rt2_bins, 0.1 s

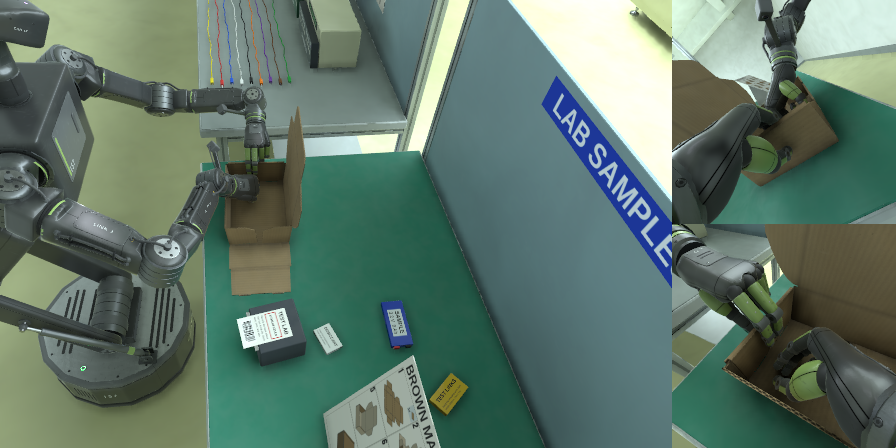R 478 92 22, -17 52 -84, 98 19 -8, 6, tips 15 36 124, 24 58 125, 6 57 125, -10 40 66, -22 39 59. L 511 151 43, 1 -50 -87, 1 87 -50, 8, tips 15 -46 122, 24 -71 125, 6 -67 124, -10 -43 55, -22 -41 51. Base. Camera 531 -946 1117, 15 62 -77, 99 -12 10

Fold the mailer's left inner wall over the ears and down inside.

0 128 128 128 128 128 128 232 128 128 128 128 128 128 128 128 128 128 128 128 128 128 128 128 128 128 128 128 128 255 128 128 128 128 128 128 128 128 128 128 128 128 128 128 128 128 128 128
